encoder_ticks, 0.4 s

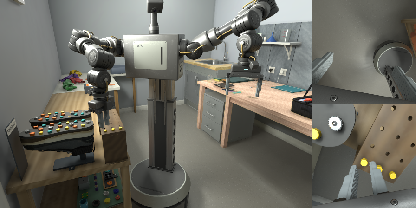R joints 100 0 -114 70 -71 17 -99, 589 -52 197, 0 0 -100, -98 19 0, 22. L joints -12 122 5 120 -66 23 130, 366 516 328, 0 0 -100, 0 -100 0, 110. Torso joints 804. Base. Camera 1236 421 569, -89 -31 -34, -33 95 -1
3185,2053,755,2846,1243,2244,925,22,1913,3438,2107,3413,1295,2307,3524,110,804,0,0,2048

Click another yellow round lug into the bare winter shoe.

3184,2055,755,2848,1246,2240,924,22,1912,3439,2108,3414,1296,2307,3526,110,804,0,0,2048
